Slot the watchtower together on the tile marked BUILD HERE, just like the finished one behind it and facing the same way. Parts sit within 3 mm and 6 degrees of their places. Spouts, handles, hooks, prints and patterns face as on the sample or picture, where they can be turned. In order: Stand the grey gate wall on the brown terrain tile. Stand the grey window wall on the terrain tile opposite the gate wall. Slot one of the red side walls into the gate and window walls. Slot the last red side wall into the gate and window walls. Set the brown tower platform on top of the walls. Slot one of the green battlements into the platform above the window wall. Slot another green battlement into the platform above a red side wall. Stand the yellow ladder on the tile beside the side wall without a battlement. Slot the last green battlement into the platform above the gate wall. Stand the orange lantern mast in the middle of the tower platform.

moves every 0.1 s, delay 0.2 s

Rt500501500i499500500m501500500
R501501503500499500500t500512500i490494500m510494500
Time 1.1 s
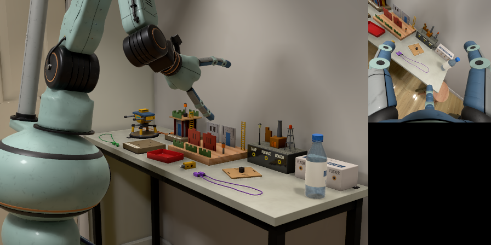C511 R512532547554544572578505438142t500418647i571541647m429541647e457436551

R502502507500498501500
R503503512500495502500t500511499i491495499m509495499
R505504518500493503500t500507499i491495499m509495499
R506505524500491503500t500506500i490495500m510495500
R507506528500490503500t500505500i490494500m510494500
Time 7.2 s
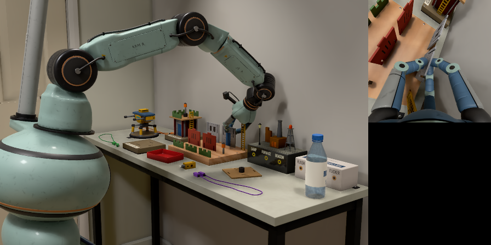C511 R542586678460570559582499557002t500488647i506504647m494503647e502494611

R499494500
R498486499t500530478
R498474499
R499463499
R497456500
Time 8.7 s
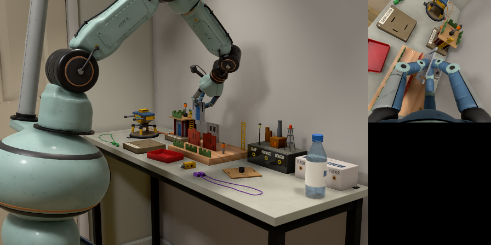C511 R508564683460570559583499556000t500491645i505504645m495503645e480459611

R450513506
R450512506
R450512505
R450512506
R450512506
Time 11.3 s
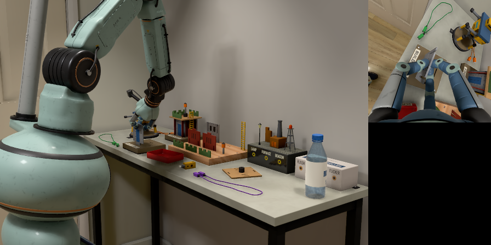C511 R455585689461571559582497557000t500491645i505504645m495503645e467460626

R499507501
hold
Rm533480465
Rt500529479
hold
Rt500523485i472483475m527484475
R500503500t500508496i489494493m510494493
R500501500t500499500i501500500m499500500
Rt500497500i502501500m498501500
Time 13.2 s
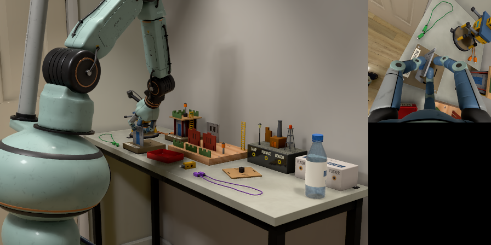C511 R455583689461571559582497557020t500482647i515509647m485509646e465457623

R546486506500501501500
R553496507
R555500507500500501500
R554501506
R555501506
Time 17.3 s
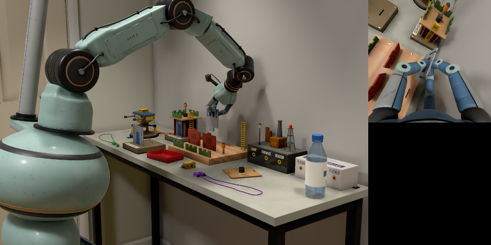C511 R525567698460569560583499556000t500492646i504504645m494504645e490478618

R453494499
R451503499
R450507499
R450508499
R451508499
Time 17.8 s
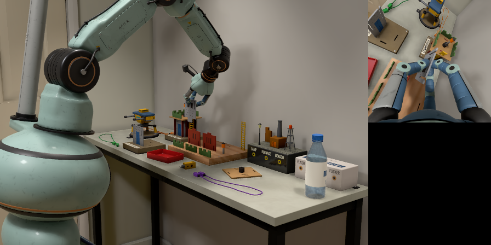C511 R500564697460569560583499556000t500492646i504504645m494504645e478462617

R451509499
R450511499
R454514499
R464522499
R477529499
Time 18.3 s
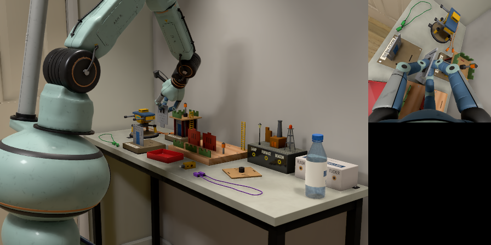C511 R473570697460569560583499556000t500492646i504504645m494504645e468456619

R489526499
R496517500
R499508500
hold
hold
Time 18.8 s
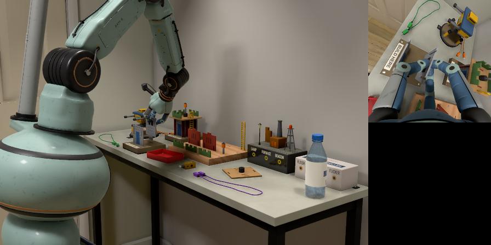C511 R467580697460569560583499556000t500492646i504504645m494504645e469461624

R500501501501499498500
R499502502501498497500
R499503501501498498500
R500504500
R501504500
R500504500
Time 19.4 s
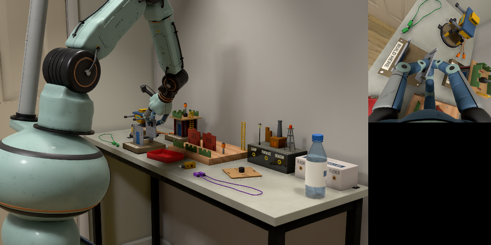C511 R467581697460569560581496558000t500492646i504504645m494504645e470462625

R500505500
R500506500
R500506500
R500507500
R500509500
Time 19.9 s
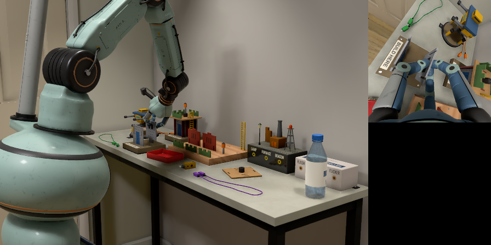C511 R467584697460569560581496558000t500492646i504504645m494504645e471464626

R500511500
R499510500
R499508501
Rt500530478
hold
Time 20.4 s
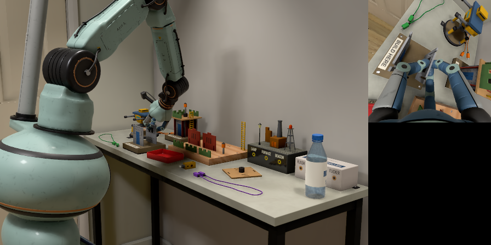C511 R467587697460569560581496558000t500492645i504505645m494504645e472466628

hold
R500503500t500516491i480487485m519488486
R500501500t500500499i499500500m501500500
R500501500t500498500i502501500m498501500
Rt500496500i503502500m497502500
Rt500493500i508504500m494503500
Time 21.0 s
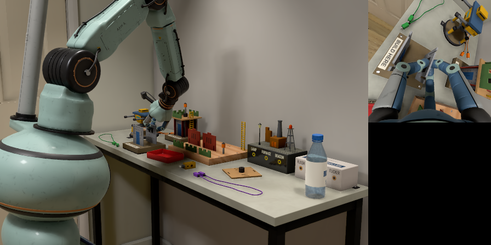C511 R467587697460569560581496558003t500489646i505506646m493505646e472466628

Rt500492500i509503500m494503500
Rt500495500i508502500m494502501
R500499500
R500493500
R501486500t500500501
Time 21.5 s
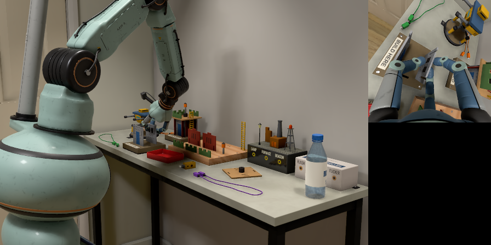C511 R467587697460569560581496558019t500482646i515509646m486508646e472466628

R505474499498500499500
R510466497495500497500
R520472495491500494500t500501500
R531486493487501492500
R537495493485501491500
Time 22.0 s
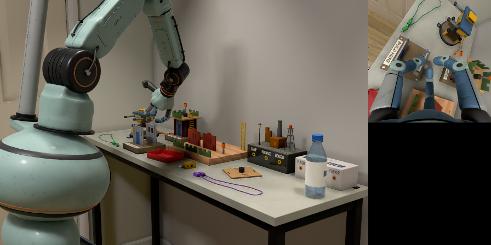C511 R472575696464576555581496558020t500482647i515509646m485508646e467456621

R536500492485501490500
R536502492485501490500
R535502492485501490500
R536503492484501490500
R535503492484501490500
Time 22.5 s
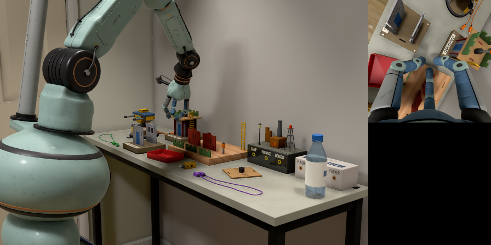C511 R492575690479593531582499558019t500482647i515509646m485508646e468457621

R533504492485501490500
R529506493487501491500
R518510495492501494500
R507512498496500497500
R501509499
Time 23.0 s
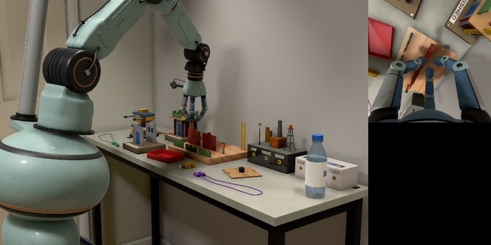C511 R509578686495599509582500557019t500482647i515509646m485508646e471463625

R500503500
hold
hold
R500503500
R501507500
R501513500499500500500
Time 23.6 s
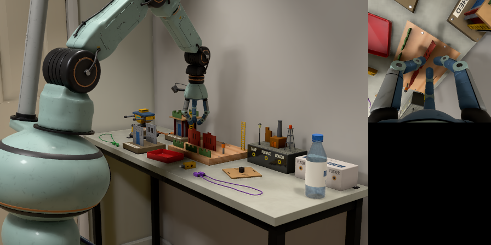C511 R509580686495600507582500557019t500482647i515509646m485508646e471465627

R500516500t500505500i497498501m504498501
R499514499
R498511499t500505500i496498500m504498500
R499506499t500505500i495497500m506497500
R500502500t500505500i495497500m506497500
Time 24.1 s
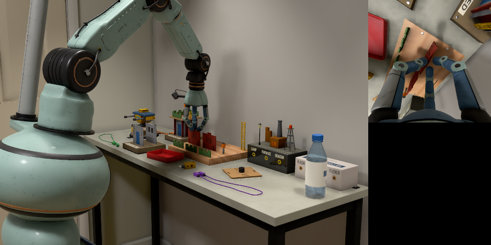C511 R509587685495600506582500557012t500487647i513508647m488507647e473468629

Rt500505500i495497500
Rt500500499i495497499m500499499
Ri494496499
Rt500514493i485490490m517489489
Rt500527484i472483476m531481475
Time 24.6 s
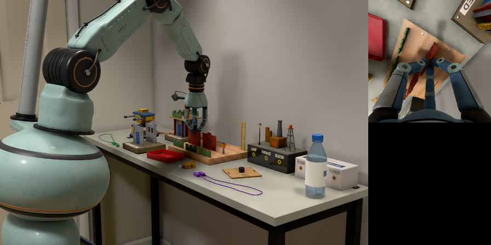C511 R509588685495600506582500557005t500488647i507505647m491506647e473469629

Rt500535475i465479462m538478462
R500499500
R500494500t500532476
R500486500
R500475500
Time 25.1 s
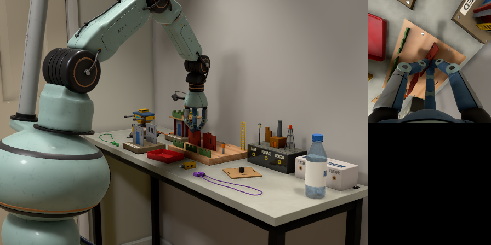C511 R509587685495600506582500557000t500492646i505505646m495505646e473468629

R499465500500499500500
R494457502500495500500
R489456503500491500500
R484467504500486500500
R481482505500483501500
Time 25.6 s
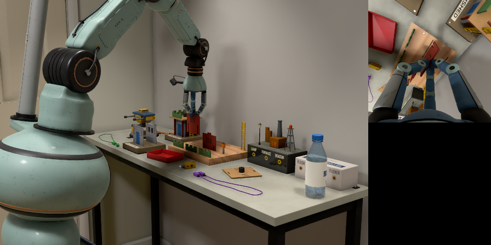C511 R507568686495600506578500563000t500492646i505505646m495505646e467458623

R480492506500482501500
R479497507500482500500
R479498506499483500500
R479498506499483500500
R479498506500482500500
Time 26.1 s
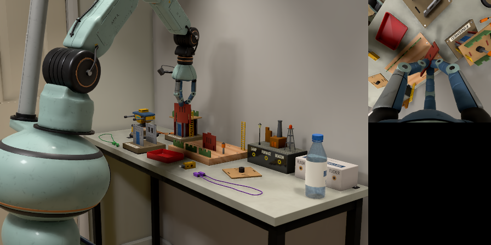C511 R496562689493600504554500584000t500492646i505505646m495505646e462455623

R479498506500482500500
R480498506500482501500
R479498506500482501500
R479498506500482500500
R479498506500482500500
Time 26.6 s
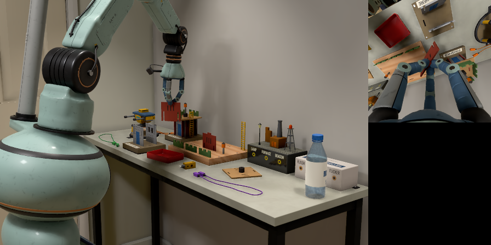C511 R484561692491600501522501598000t500492646i505505646m495505646e458454625

R479498505500483500500
R479498506500482500500
R479498506500482500500
R479499506500482500500
R479498506500482500500
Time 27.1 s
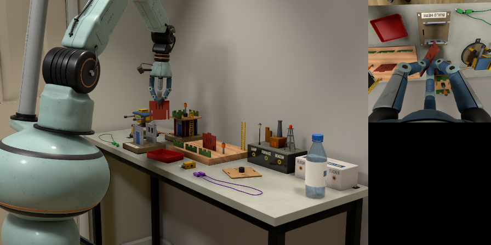C511 R473560695492600498488501599000t500492646i505505646m495505646e453453627

R479498506500482501500
R479498506500483501500
R479498506500483500500
R481499505500484500500
R482502504500485500500
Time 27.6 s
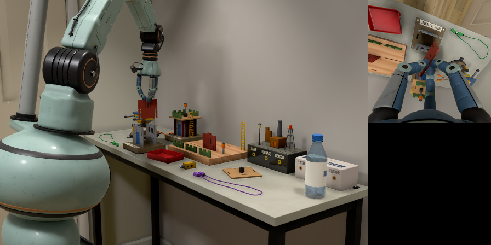C511 R462559699492600496456500590000t500492646i505505646m495505646e449453629

R489507503500490500500
R495510502
R499508500
hold
hold
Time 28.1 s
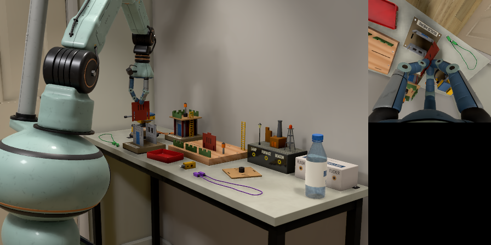C511 R457562700493600494443501582000t500492646i505505646m495505646e447455631

hold
R500502499
R499503499
R499504499
R500504499
R501504500
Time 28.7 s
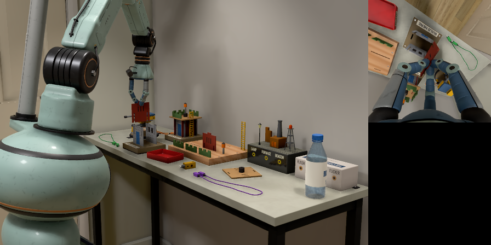C511 R456563700493600494444500583000t500492646i505505646m495505646e447455631

R500504500
R500505500
R500506500
R500508500
R500512500
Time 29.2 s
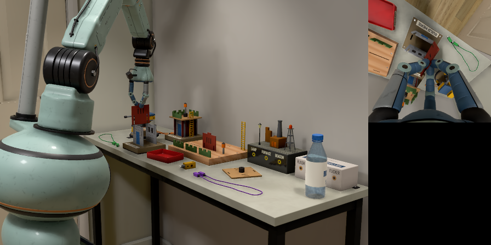C511 R457566700493600494444500583000t500492646i505505646m495505646e447456632

R500517500
R500522500
R500525500
R500526500
R500524500
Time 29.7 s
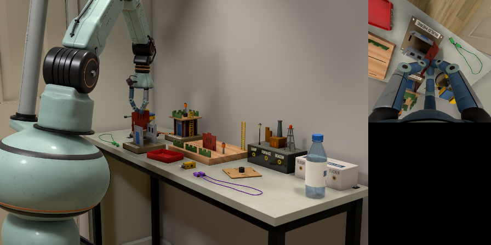C511 R457574699493600494444500583000t500492646i505505646m495505646e448460636

R500522500
R500516500
R500511500
hold
hold
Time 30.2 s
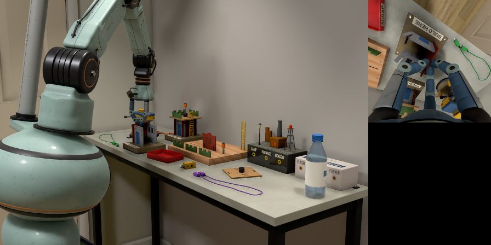C511 R457584699492600494443500582000t500492646i505505646m495505646e449464640

R500503500t500517490i480487484m521487484
R500501500t500499500i499500500m501500500
Rt500498500i502501500m498501500
R500501500t500496500i503501500m497502500
Rt500492499i507503499m493503499
Rt500491500i508503500m492502500
Rt500495500i508502500m492502500
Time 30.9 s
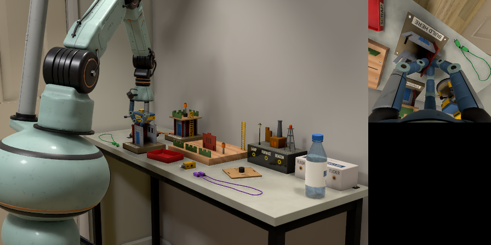C511 R457584699493600494444500583006t500488646i508507647m493507646e449464640

R500499500i504501501m496501501
R500493500i501500500
R501486500
R503473498500502500500
R508466496500505499500
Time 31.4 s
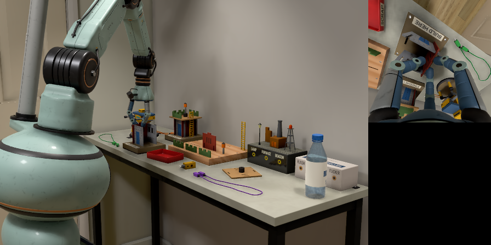C511 R457582699493600495444500583020t500482646i515509647m485509647e449462638

R516474492500511499500
R524488488500516499500
R528497486499518499500
R527501487499518499500
R527503487500518499500
